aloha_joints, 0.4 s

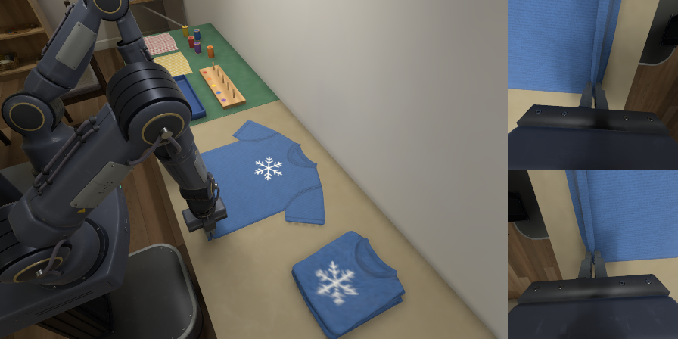R joints -11 54 -7 119 -56 17 -28, 373 -138 800, 0 0 -100, 100 1 0, 5. L joints -5 51 -8 120 -59 16 -32, 372 180 801, 0 0 -100, -100 0 0, 5. Torso joints 566. Base. Camera 327 -580 1559, 27 60 -75, 91 -42 -2
[-0.081, 0.891, -0.137, 2.101, -1.028, 0.285, -0.567, 0.04, -0.194, 0.941, -0.124, 2.077, -0.984, 0.296, -0.491, 0.04, 0.566, 0.000, 0.000, 0.000]

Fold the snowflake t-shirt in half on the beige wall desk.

[-0.027, 0.755, -0.022, 2.129, -0.936, 0.419, -0.668, 0.06, -0.143, 0.811, -0.010, 2.096, -0.894, 0.446, -0.587, 0.06, 0.566, 0.000, 0.000, 0.001]
